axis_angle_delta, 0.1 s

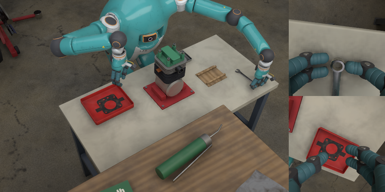R 413 -353 275, 0 -1 -100, 48 -88 1, 28, tips 0 -23 145, 12 22 147, -12 22 147. L 653 386 0, 0 5 -100, 5 -100 -5, 23, tips 0 20 129, 12 -19 131, -12 -20 131. Base. Camera 1367 -857 1374, -55 37 -75, 56 83 -1

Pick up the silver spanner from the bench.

right position: 0.0 0.0 0.0; gripper: 2.8; thumb: 0.0 0.0 0.0; index: 0.0 0.0 0.0; middle: 0.0 0.0 0.0
left position: 0.0 0.1 -0.3; rotation: 0.83 0.52 0.18 0.2; gripper: 1.5; thumb: 0.0 -0.3 0.0; index: 0.0 0.5 0.0; middle: 0.0 0.4 0.0
base: 0.0 0.0 0.0
